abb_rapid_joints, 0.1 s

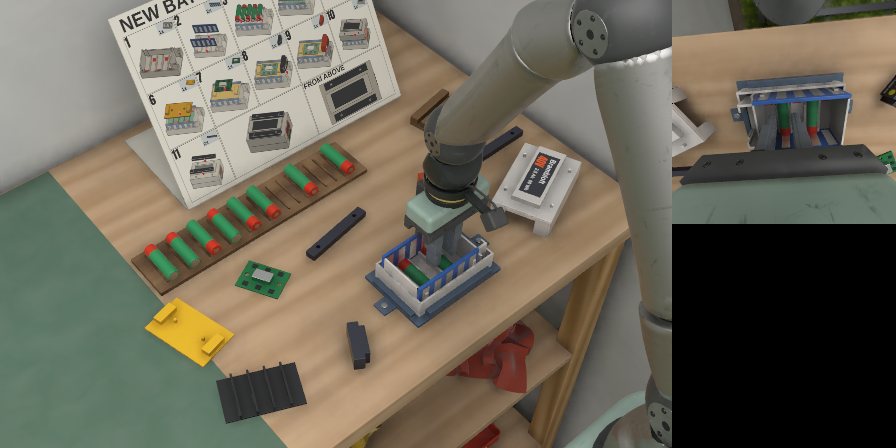R joints 10 30 2 122 -2 29 -7, 460 -63 44, -1 0 -100, -1 100 0, 21. Torso joints 525. Base. Camera -104 582 1065, 51 -41 -75, -63 -78 0
MoveAbsJ [10.3,29.8,2.1,121.8,-2.4,28.9,-7.1], vmax, fine, tool0;
g_MoveTo 21.0;
Set_torso [524.9];
Set_base [0.0,0.0,0.0];

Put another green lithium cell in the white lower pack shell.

MoveAbsJ [10.3,25.4,2.5,120.8,-2.0,34.3,-7.2], vmax, fine, tool0;
